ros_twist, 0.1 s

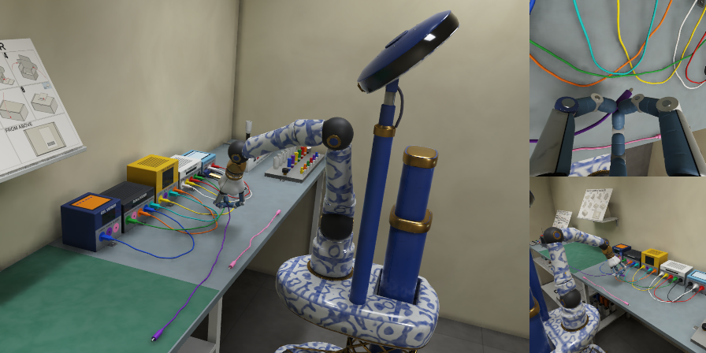R 451 9 874, 27 -31 -91, -40 -90 19, 5, tips 0 -11 132, 8 5 130, -9 6 133. Base. Camera -198 1540 1573, 30 -89 -33, -94 -34 8

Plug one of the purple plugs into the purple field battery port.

twist: {linear: {x: 0.187, y: -0.028, z: 0.001}, angular: {x: -0.20, y: -0.13, z: 0.91}}
gripper: {position: 0.000}
thumb: {thumb_x: 0.000, thumb_y: 0.000, thumb_z: 0.000}
index: {index_x: 0.000, index_y: 0.000, index_z: 0.000}
middle: {middle_x: 0.000, middle_y: 0.000, middle_z: 0.000}
cmd_vel: {linear: {x: 0.000, y: 0.000}, angular: {z: 0.00}}
